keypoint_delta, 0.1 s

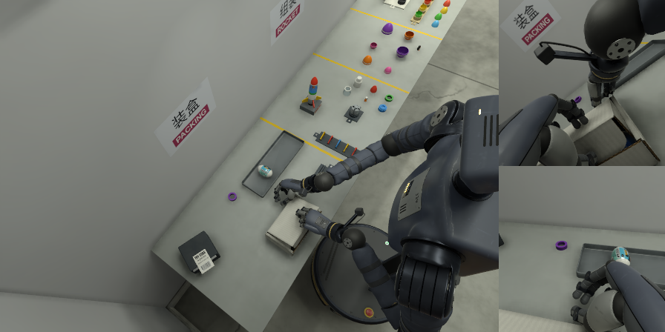R 24 1188 440, -40 82 -40, -71 0 71, 8, tips 15 35 124, 23 59 125, 6 58 125, -9 40 66, -22 39 59. L 122 1135 342, -30 93 23, 75 38 -55, 42, tips 15 -18 124, 24 -74 125, 7 -76 125, -10 -40 66, -22 -39 59. Camera 2030, -8 89 46, 100 9 0

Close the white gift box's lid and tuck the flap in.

R501501499502500497496500504t499496501i500500500m500500500r500500500l500500500 L487496509520498486540525472t500495499i500499500m500502500r500500499l501499499
